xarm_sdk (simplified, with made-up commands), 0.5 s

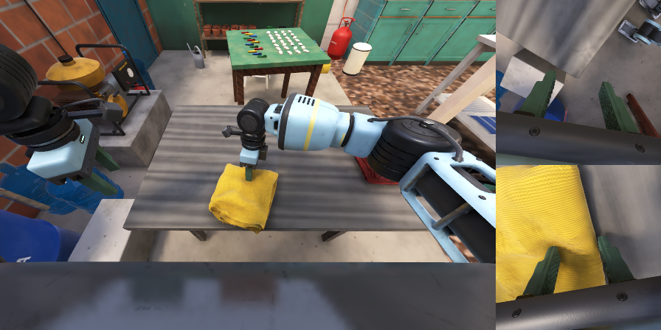R 507 -9 34, -13 3 -99, 96 -24 -13, 48. L 377 292 203, 0 0 -100, -94 -35 0, 54. Base. Head 0 54. Camera 194 0 503, 59 0 -81, 0 -100 0
right.set_servo_cartesian([506.5, -9.3, 33.7, -172.3, 0.2, 76.2])
right.set_gripper_position(369)
left.set_servo_cartesian([377.1, 292.2, 202.9, -179.8, -0.2, -69.6])
left.set_gripper_position(415)
base.move(0.0, 0.0, 0.0)
head.move(0.1, 54.1)

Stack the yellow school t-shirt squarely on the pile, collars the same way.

right.set_servo_cartesian([506.0, -9.1, 20.0, -172.2, -0.3, 76.2])
right.set_gripper_position(346)
left.set_servo_cartesian([376.9, 292.3, 202.6, -179.9, -0.2, -69.6])
head.move(0.1, 53.9)
